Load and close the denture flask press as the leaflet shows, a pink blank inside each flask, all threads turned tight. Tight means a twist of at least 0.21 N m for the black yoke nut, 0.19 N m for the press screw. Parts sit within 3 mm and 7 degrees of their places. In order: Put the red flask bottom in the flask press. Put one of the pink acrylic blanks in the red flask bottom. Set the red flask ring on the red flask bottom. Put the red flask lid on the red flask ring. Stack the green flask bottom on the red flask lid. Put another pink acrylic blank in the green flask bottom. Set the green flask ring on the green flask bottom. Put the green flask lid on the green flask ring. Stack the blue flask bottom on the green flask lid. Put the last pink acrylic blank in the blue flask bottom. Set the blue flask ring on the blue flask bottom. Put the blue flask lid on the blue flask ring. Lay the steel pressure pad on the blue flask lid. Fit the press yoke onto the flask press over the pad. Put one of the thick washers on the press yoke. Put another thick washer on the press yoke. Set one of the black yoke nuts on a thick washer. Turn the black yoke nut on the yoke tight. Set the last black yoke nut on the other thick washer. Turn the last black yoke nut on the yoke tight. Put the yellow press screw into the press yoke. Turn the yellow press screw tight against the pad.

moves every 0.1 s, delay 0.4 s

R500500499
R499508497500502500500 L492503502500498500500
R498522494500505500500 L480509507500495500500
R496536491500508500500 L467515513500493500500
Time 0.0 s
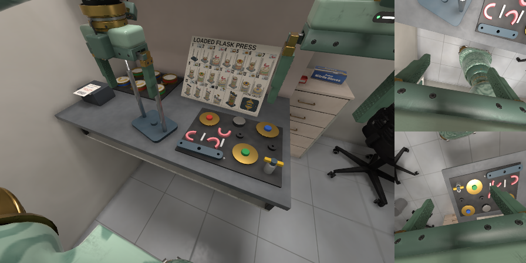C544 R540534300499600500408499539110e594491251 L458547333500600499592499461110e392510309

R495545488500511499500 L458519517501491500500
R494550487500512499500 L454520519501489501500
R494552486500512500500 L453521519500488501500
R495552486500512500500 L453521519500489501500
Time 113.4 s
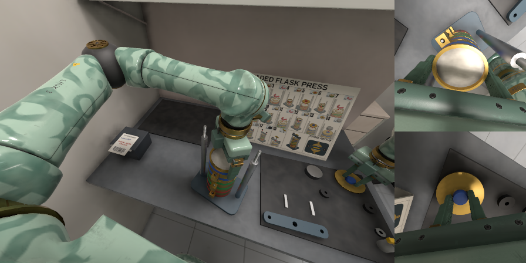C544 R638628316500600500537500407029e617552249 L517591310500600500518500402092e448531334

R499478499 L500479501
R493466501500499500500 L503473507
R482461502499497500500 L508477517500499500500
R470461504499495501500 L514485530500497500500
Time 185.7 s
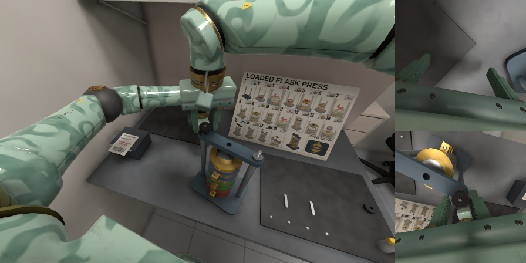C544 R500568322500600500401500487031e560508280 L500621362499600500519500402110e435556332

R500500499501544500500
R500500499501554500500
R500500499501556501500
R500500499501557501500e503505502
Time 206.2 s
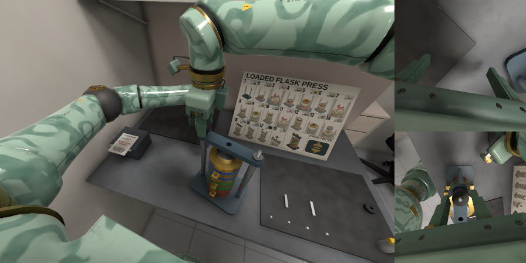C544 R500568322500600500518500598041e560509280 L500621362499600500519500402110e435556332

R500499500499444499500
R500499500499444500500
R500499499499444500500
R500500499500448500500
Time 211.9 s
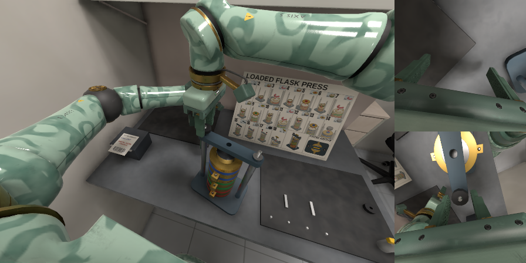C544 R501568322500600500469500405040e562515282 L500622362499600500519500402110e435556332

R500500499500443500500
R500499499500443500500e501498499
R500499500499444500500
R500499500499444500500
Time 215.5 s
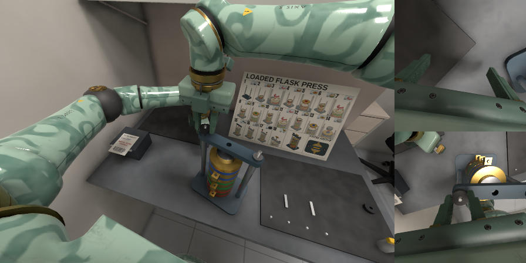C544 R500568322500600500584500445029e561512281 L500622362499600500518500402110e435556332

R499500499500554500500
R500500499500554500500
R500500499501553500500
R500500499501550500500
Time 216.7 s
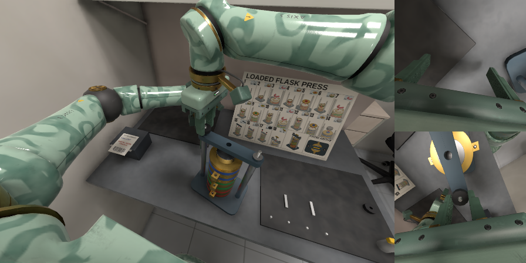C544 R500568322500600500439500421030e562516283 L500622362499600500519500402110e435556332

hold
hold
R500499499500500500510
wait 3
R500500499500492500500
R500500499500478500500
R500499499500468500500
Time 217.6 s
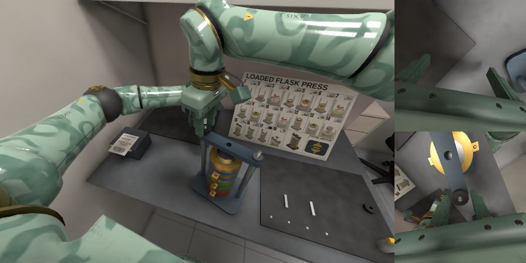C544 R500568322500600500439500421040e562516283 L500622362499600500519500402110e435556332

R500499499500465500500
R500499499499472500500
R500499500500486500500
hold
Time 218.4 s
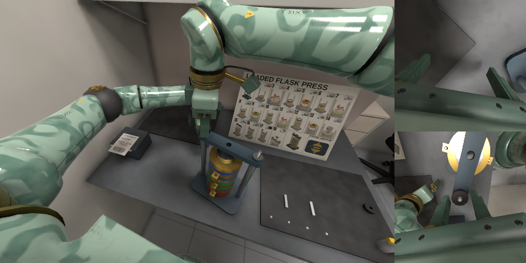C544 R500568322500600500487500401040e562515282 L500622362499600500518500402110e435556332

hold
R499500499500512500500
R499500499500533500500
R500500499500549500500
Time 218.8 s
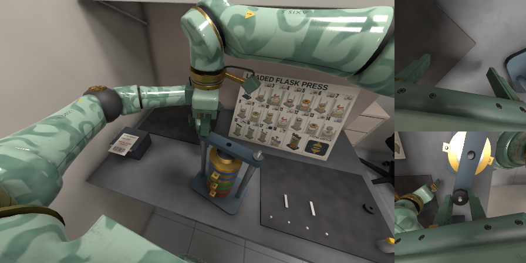C544 R501568322500600501488500401030e562515282 L500622362499600500518500402110e435556332

R500500499501554500500
R500499499501542500500e502509502
R500499499501521500500
R500499499500507500500
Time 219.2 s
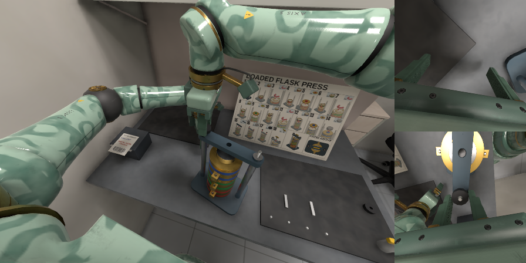C544 R500568322500600500450500414031e562515282 L500622362499600500519500402110e435556332

hold
hold
R500499499500501500512
hold
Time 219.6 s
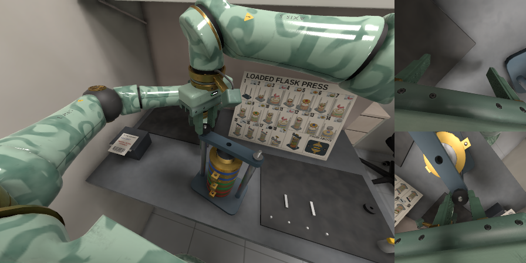C544 R500567322500600500421500439030e562517283 L500621362499600500518500402110e435556332

hold
R500500499
R500493499
R500480499
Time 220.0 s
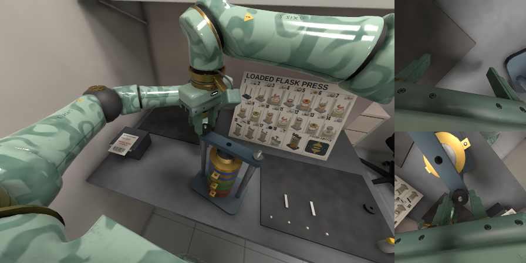C544 R500567322500600500421500439042e562517283 L500621362499600500519500402110e435556332

R504475498500498500500
R512480497500495500500
R525491495500491500500
R538503492499487500500
R546511489499484500500
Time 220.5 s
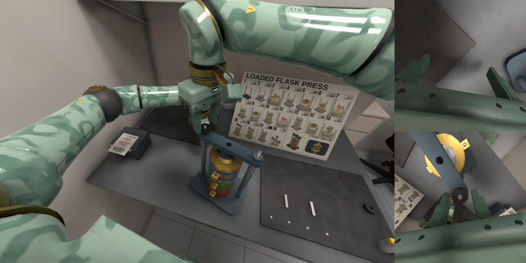C544 R501562322500600500421500439042e562513282 L500621362499600500519500402110e435556332

R550514488499482500500
R551515488499481500500
R551515488499481500500
R552514488500482500504
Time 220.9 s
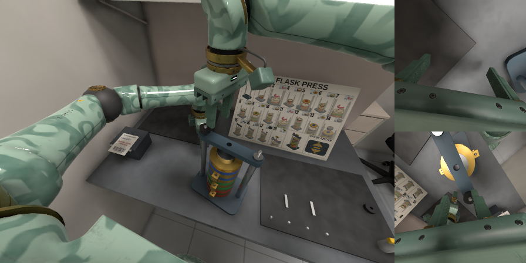C544 R513560319500600500431500428042e576513278 L500621362499600500518500402110e435556332

R551514489500482500500
R551515489499482499500
R550515488499482499500
R549516488499481500500
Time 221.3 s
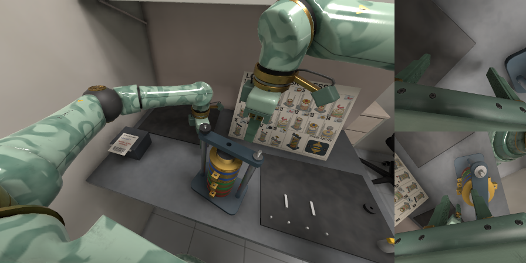C544 R535567315499600500453500411043e596516269 L500621362499600500518500402110e435556332

R549518488500481500500
R549519488500482500500
R548520488500482499500
R547522488500481499500
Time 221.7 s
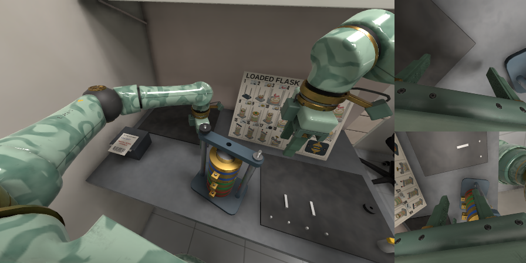C544 R557573310500600500479500402046e610519257 L500621362499600500518500402110e435556332

R546523488499481500500
R546524488499481500500
R546525488500482500500
R546526488501482500500
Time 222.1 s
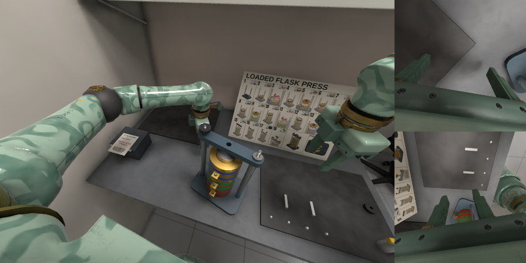C544 R578582305500600501506501400046e620524243 L500621362499600500518500402110e435556332

R545526488500481499500
R545526488500481499500
R545526488500481500500
R545527487500482500500
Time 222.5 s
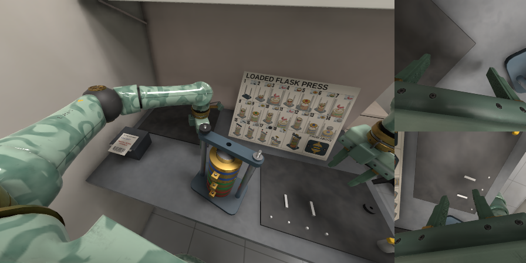C544 R598593300499600500533500406046e626529232 L500621362499600500518500402110e435556332

R545526488501482499500
R542525489501483499500e502507492
R538523490500484500500
R528521493500488500500
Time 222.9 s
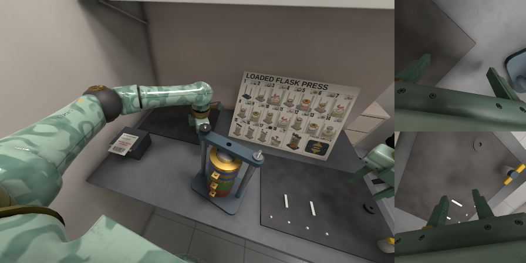C544 R617604295499600500558500418046e628534224 L500621362499600500519500402110e435556332

R515522496500494499500
R505517499500498499500
R500508499
hold
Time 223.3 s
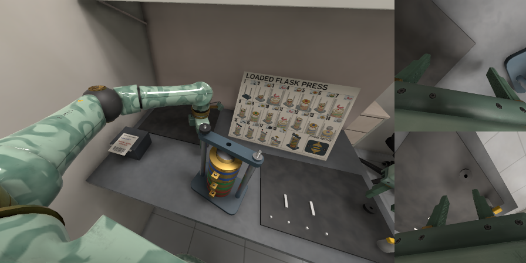C544 R635615291499600500576500435046e629538222 L500621362499600500519500402110e435556332

hold
hold
R501507504500499500500
R502515507501498500500
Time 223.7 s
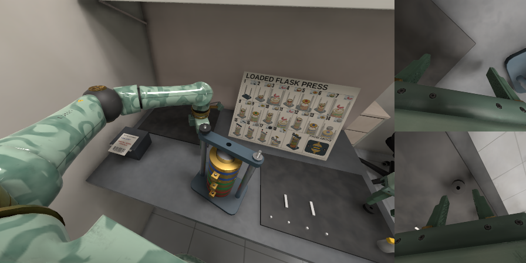C544 R637621290500600500578500437046e629540223 L500621362499600500519500402110e435556332

R501519505
R500517502
R500513500
R500509500
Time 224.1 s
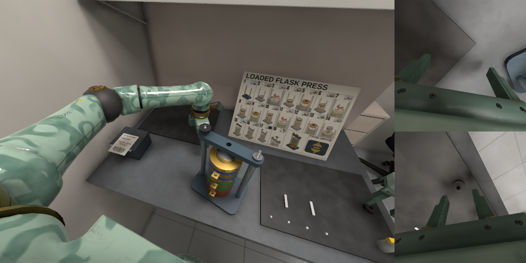C544 R637623291500600500579500438046e628541225 L500621362499600500519500402110e435556332

R500504500
hold
hold
R500499499500499500460
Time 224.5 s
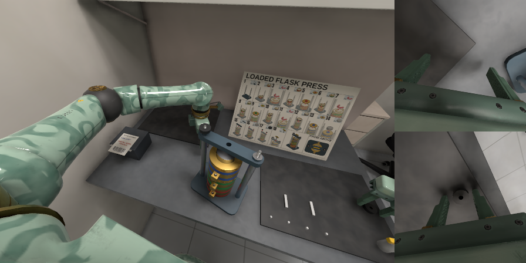C544 R638630292500600500579500439046e628544227 L500621362499600500518500402110e435556332

R500500499500499500460
R500500500500500500460
R500500500500501500490
R500500500500500499490
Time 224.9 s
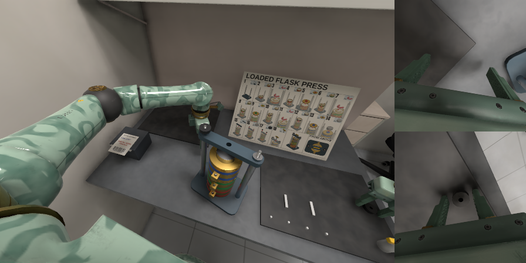C544 R638631292500600500579501439042e627544227 L500621362499600500519500402110e435556332

R500500500500500499490
R500500500500500500500
hold
hold
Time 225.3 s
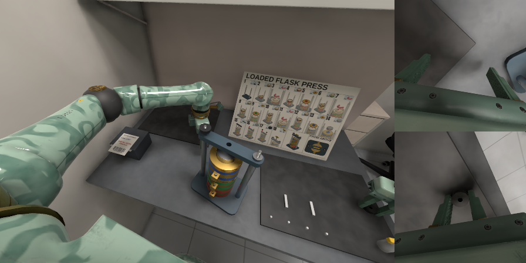C544 R638631292500600500579500439031e628544227 L500621362499600500519500402110e435556332

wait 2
R499485500
R496470500500499500500
R485462500500494500500
R472461501500488500500
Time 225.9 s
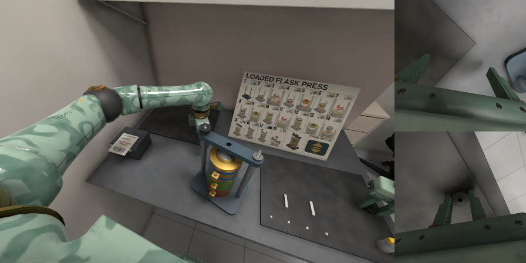C544 R638631292500600500579500439031e627544227 L500621362499600500519500402110e435556332

R463462502499484501500
R458463503499481501500
R456463503499480501500e498481504
R455463503499480500500e497478506
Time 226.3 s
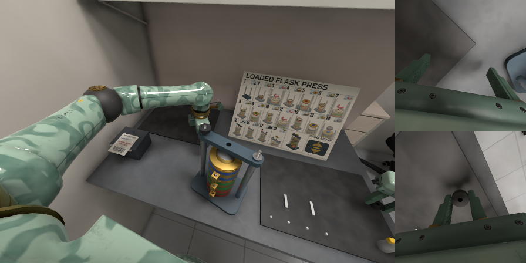C544 R634619293501600501583500444031e628538223 L500621362499600500519500402110e435556332

R455464503499481500500
R455463504500480501500
R454464504500480501500
R454465503499480501500
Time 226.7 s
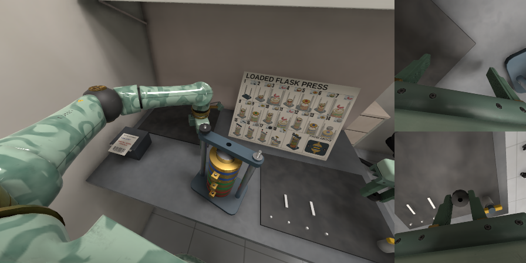C544 R616603294500600500595500468031e628530224 L500621362499600500519500402110e435556332

R453466503499480500500
R452468504500481500500
R452469504500481501500
R452470503500480501500
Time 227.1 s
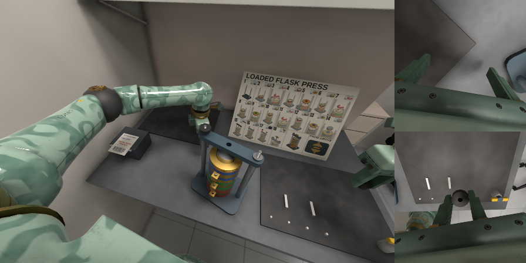C544 R597587296500600501600500497031e625522230 L500621362499600500518500402110e435556332

R451472504500480501500
R449473504500481500500
R448474505500481500500e472477527
R449475504500481501500
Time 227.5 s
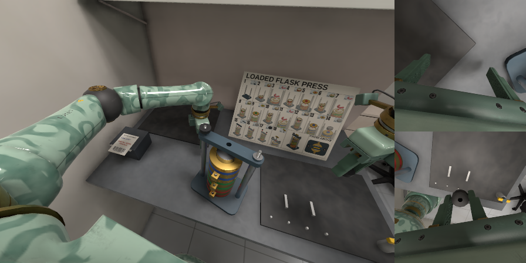C544 R577574297500600500597500525031e619513239 L500621362499600500519500402110e435556332

R449476504500481501500
R450476504500481501500
R454479504500483500500
R462483504500486500500
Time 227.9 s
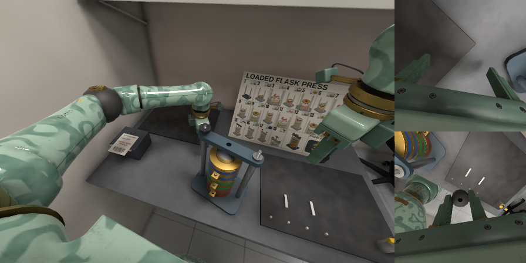C544 R555562299501600500585499552031e607504251 L500621362499600500519500402110e435556332

R476494502500491501500
R488504500500495501500
R497506500
R499502500
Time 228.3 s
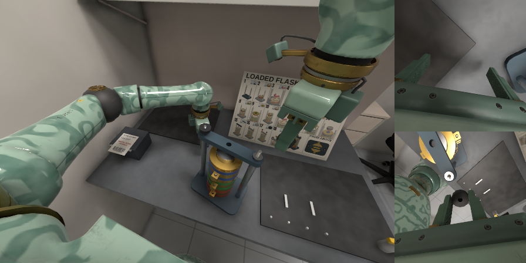C544 R535553300501600500569500573031e593498260 L500621362499600500518500402110e435556332

hold
hold
R501509501
R502518502
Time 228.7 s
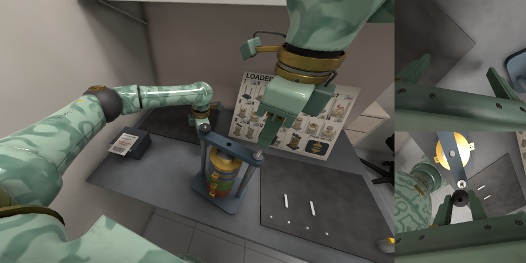C544 R530554301500600500564500577031e591498262 L500621362499600500518500402110e435556332

R502520502
R501516501501500500500
R500512500
R500509500
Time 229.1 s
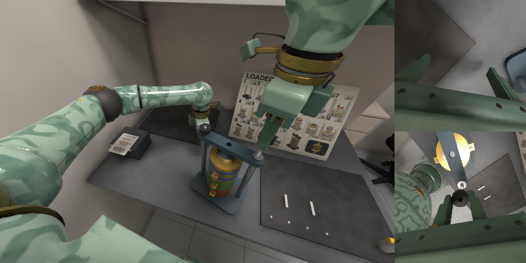C544 R530556301500600500564500577031e592500264 L500621362499600500518500402110e435556332

R500509499
R500510499
R500511499
R500509500
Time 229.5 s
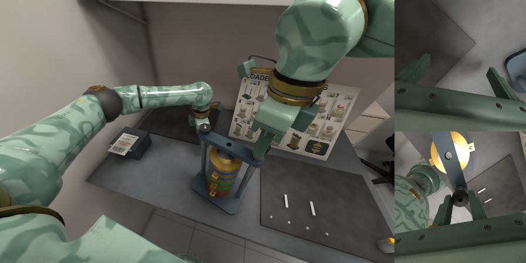C544 R530563302500600501564500577031e593504265 L500621362499600500519500402110e435556332

hold
R499501499
hold
hold
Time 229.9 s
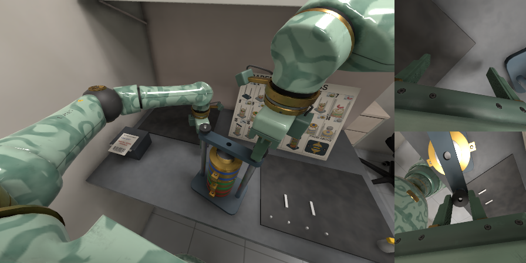C544 R530567302500600500564500577031e593506266 L500621362499600500519500402110e435556332

R499501499500522500500
R499501500500545500500
R499501500501555500500
R499501500501555500500
R499501499501555500500
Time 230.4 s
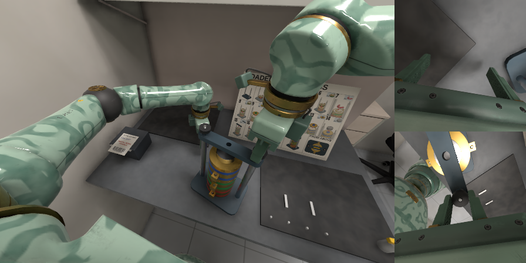C544 R530567302500600500566500575031e593506266 L500621362499600500519500402110e435556332

R499501499501556500500
R499501499500556500500
R499501499500555500500
R499501500501556500500
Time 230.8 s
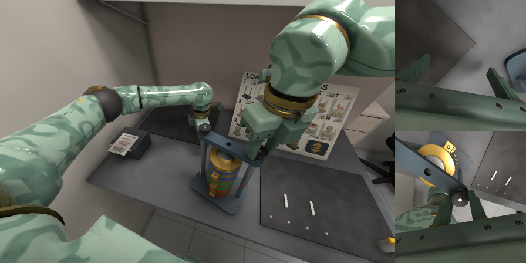C544 R530567302500600500600500506031e594507266 L500621362499600500518500402110e435556332

R499501500501556500500
R499501500501556501500
R499501500501555501500
R499501500501555500500
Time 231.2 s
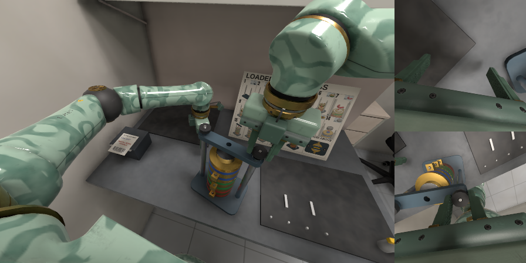C544 R530567302500600500573500432031e594509267 L500621362499600500518500402110e435556332

R499501500501556500500
R499500500501556501500
R499500500501552501500
R499500500501533500500
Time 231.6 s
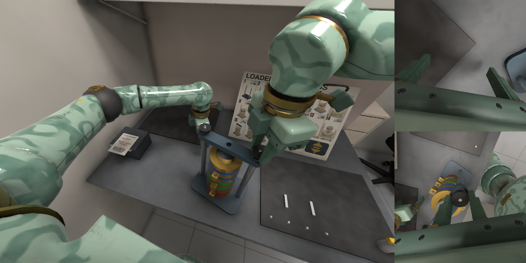C544 R530567302500600500501500400031e595512268 L500621362499600500519500402110e435556332

R499500500501513500500
hold
hold
R499500500500500500510
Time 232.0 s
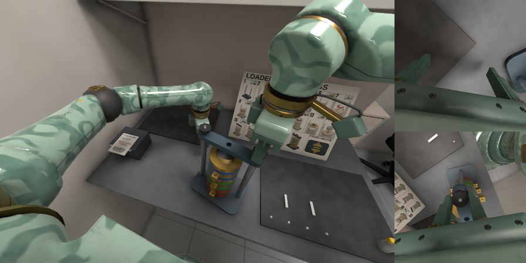C544 R530567302500600500432500426031e595514269 L500621362499600500518500402110e435556332

R499500500500500500509
hold
R500500499
R500500499501496500500
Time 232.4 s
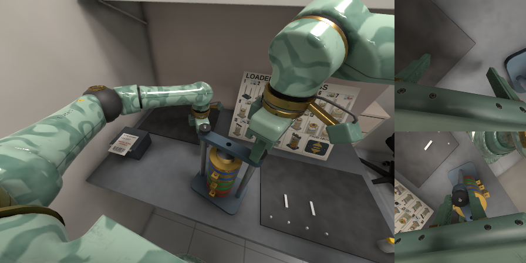C544 R530568302500600500428500430031e595514269 L500621362499600500519500402110e435556332

R500499499500477500500
R500499499500456500500
R500499500500446500500
R500500500500444499500
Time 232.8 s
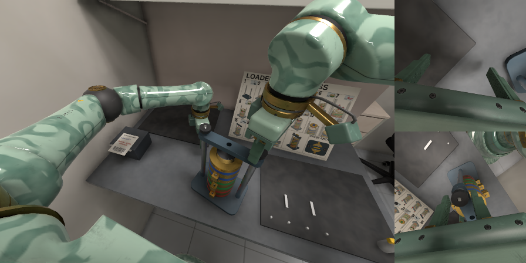C544 R530568302500600500429500430040e595515269 L500621362499600500518500402110e435556332

R500500499499444499500
R500499499499445500500
R500499500499444500500
R500499499500444500500
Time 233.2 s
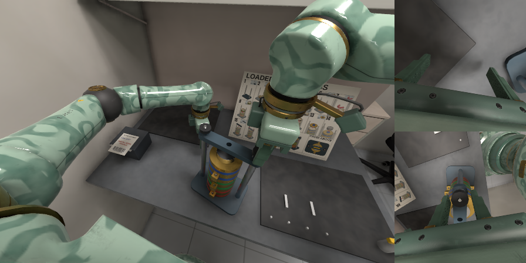C544 R530568302500600501484501401040e595512268 L500621362499600500518500402110e435556332

R500500499500444500500
R500500499500445500500
R500499500499445500500
R500499500499444500500
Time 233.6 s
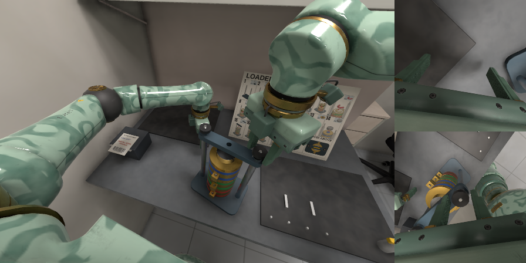C544 R530568302500600500562500421040e594509267 L500621362499600500519500402110e435556332

R499500499500444500500
R500500499500444500500
R500499500500444500500
R500499500500444500500
